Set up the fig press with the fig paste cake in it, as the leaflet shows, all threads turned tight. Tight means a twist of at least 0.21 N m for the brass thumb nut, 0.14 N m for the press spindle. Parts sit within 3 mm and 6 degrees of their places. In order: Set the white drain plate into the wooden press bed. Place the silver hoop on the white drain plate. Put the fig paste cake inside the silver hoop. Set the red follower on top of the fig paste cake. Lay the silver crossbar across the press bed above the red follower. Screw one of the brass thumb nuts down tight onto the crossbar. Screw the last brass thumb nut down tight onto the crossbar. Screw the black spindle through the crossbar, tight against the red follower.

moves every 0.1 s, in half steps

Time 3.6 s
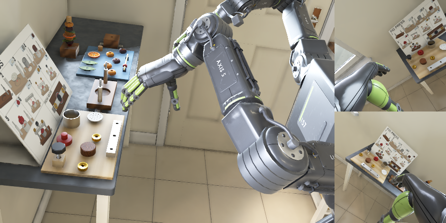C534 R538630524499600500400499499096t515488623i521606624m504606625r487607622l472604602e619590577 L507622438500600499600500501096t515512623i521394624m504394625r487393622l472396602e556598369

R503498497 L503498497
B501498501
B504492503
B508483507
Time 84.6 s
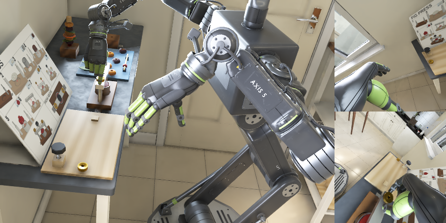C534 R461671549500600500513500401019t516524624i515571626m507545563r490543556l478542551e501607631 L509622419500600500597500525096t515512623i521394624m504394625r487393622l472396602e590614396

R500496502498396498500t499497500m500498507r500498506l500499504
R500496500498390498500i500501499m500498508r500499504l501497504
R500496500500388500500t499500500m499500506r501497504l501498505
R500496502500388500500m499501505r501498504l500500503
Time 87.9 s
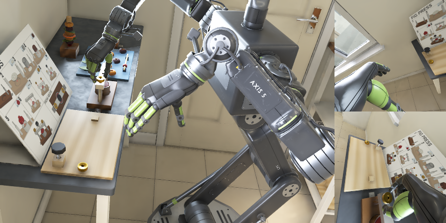C534 R461671549500600500436500423020t515523624i515572625m506544574r490540566l479539560e506601635 L509622419500600500597500525096t515512623i521394624m504394625r487393622l472396602e590614396

R502498500500506500500t500504500i499497500e498508502
R502498500500512500500t500503500i499497500e498510504
R502500502500534502500t500503500i500497500
R502498502500558502500t500499500i500496500
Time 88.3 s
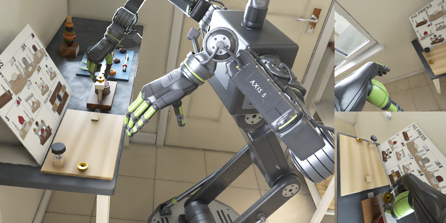C534 R461672549500600500422500437016t515526624i515569625m506544574r490540566l479539560e505603635 L509622419500600500597500525096t515512623i521394624m504394625r487393622l472396602e590614396

R502496500500580502500i500496500e470522475
R500496500500596502500i500496500
R498498500500606502500i500496500
R498496500500610502500t501504499
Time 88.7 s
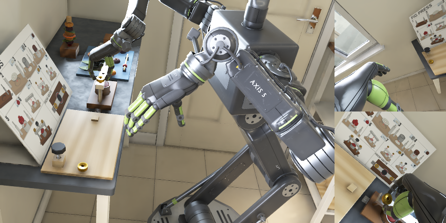C534 R461671549500600500400500505017t514523624i515565625m506544574r490540566l479539560e497604625 L509622419500600500597500525096t515512623i521394624m504394625r487393622l472396602e590614396

R500496500500614502500t501509498i501494498m500500498r500500498l500501498e445486396
R500498502500614502500t502515497i502490497m500500497r500500497l501500497
R500496502502614502500m500500497l501500497e465478397
R498496502502614502500t504514497m500500497r500500497l501500497e477466402
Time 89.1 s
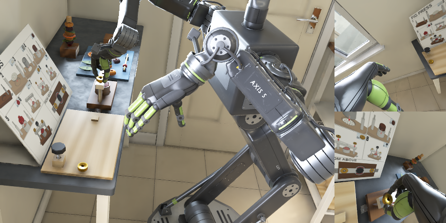C534 R462672549500600500438500579014t512525624i516564625m506544571r490540563l479539557e487602603 L509622419500600500597500525096t515512623i521394624m504394625r487393622l472396602e590614396

R498496502500614502500m500500497r500500497
R498496502500614502500t506514497m500500497l500500498
R496496502500614500500m500500497r500501497l500500498
R496496502498614500500
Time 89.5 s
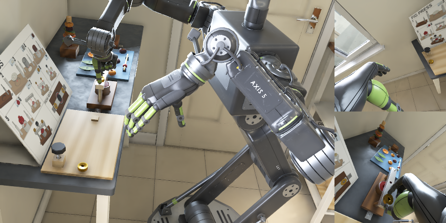C534 R462672549500600501519499598013t512526624i516565625m506544567r490540559l479539554e484604590 L509622419500600500597500525096t515512623i521394624m504394625r487393622l472396602e590614396

R498496502498616502500t507512498i501489497m500500497r500501497l500501498
R498496504498616502500
R498496502498614502500t506510498m500500497r500501498l500501498
R498498502498614502500e505510532
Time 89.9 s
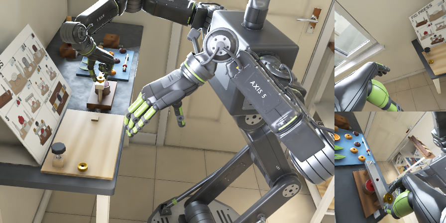C534 R462672549500600501587499550013t514528624i515567626m506544564r490541557l478541552e483609590 L509622419500600500597500525096t515512623i521394624m504394625r487393622l472396602e590614396

R498498504496614502500
R498498504496616502500t504509498i501488496m500501499r500502499l500501499
R498500502498616502500
R498500502498616502500
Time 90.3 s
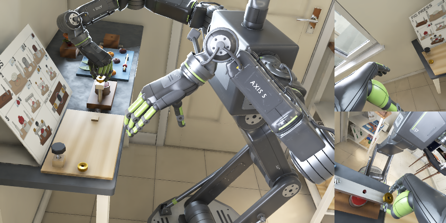C534 R462672549500600502594500467013t516528624i515567625m506545563r490543556l478542551e485611603 L509622419500600500597500525096t515512623i521394624m504394625r487393622l472396602e590614396

R498498502496616502500e538492593
R500500502496616502500
R500500504498616502500t500508498i502488497
R500500504498614502500t500509498i502487497
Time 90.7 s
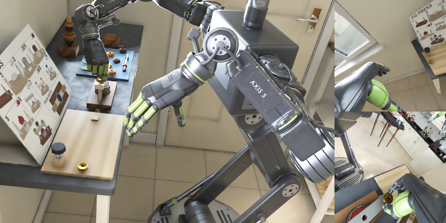C534 R462672549501600501536501407013t516528624i515567625m506545563r490543556l478542551e495609623 L509622419500600500597500525096t515512623i521394624m504394625r487393622l472396602e590614396

R500500502496602502500
R500500502496588504500
R498500504498578502500
R500500504498550500500e519472512
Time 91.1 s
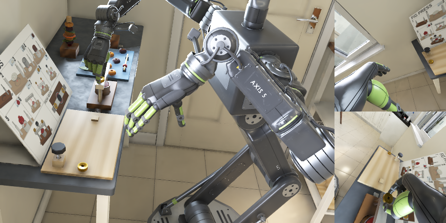C534 R462671549500600500475500403013t516527624i515566625m506545563r490543556l478542551e504604633 L509622419500600500597500525096t515512623i521394624m504394625r487393622l472396602e590614396

R500500502498520500500
hold
hold
R500500504500492500500t500509498i502490498
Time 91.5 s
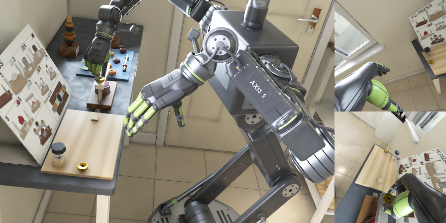C534 R462671549500600500472500404014t516527624i515566625m506545563r490543556l478542551e505602634 L509622419500600500597500525096t515512623i521394624m504394625r487393622l472396602e590614396

R500500504500478500500t500504499i501496499
R500500502500452500500t500499500i500501500e483538493
R500500502500424500500t500497500i500502500
R500500504500404498500t499496500i500503500
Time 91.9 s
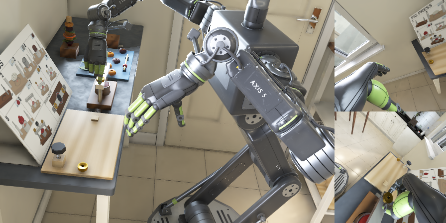C534 R461672549500600501515501401017t516525624i515569625m506545563r490543556l478542551e501608631 L509622419500600500597500525096t515512623i521394624m504394625r487393622l472396602e590614396

R500498502498392498500
R502496500498390498500
R502494502500388500500
R502496502500388500500t500499500e453498404
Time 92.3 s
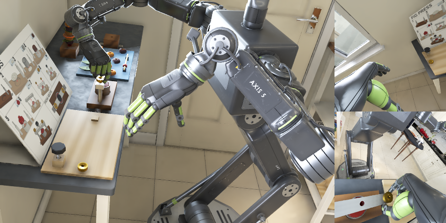C534 R461672549500600500583500445020t516522624i515571625m506545563r490543556l478542551e490612615 L509622419500600500597500525096t515512623i521394624m504394625r487393622l472396602e590614396

R500496502500390498500
R500496504502390498500e472488408
R500498504502388500500
R500496502502388500500i500499499e492464426
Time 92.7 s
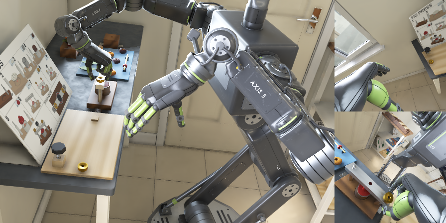C534 R461672549501600500597500526021t516522624i515571625m506545563r490543556l478542551e484610596 L509622418500600500597500525096t515512623i521394624m504394625r487393622l472396602e590614396

R500496504502390500500
R500496504500390500500
R500498504500390498500
R500498504502390498500i500501501m500499504r500499502l500499501
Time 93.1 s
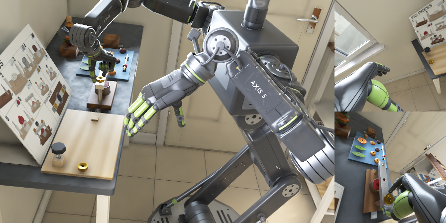C534 R461672549500600500554500584021t516522624i515570624m506545563r490543556l478542551e484604588 L509622418500600500597500525096t515512623i521394624m504394625r487393622l472396602e590614396

R500498504502390498500m500498507r500498506l501498506
R502500502500390498500i500502501m500498508r500499504l500499504
R502500502500392498500m500500506r500497504l500499503
R502500502500392498500m500500502r500498504l500500502e516474545
